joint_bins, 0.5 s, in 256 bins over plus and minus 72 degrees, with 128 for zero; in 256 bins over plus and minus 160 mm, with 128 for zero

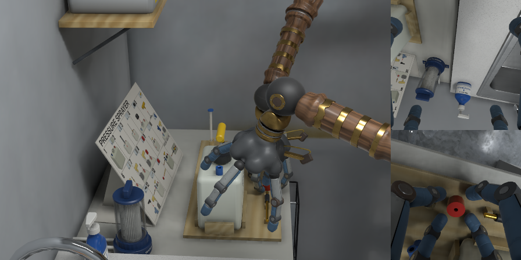R joints -2 70 -128 77 76 -51 5, 525 120 35, -1 -1 -100, 8 100 -1, 49, tips 0 -34 179, 34 0 179, 0 34 179, -34 0 179. L joints -49 -51 69 132 44 -81 -10, 403 543 268, 36 5 -93, -91 23 -34, 195, tips 0 110 179, 110 0 179, 0 -110 179, -110 0 179. Torso joints 636. Base. Camera -191 1672 1084, 47 -76 -45, -86 -52 -3

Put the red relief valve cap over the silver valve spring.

128 128 128 128 128 128 128 48 128 133 128 123 128 128 128 122 128 132 128 128 128 128 128 128 128 128 128 255 128 128 128 128 128 128 128 128 128 128 128 128 128 128 128 128
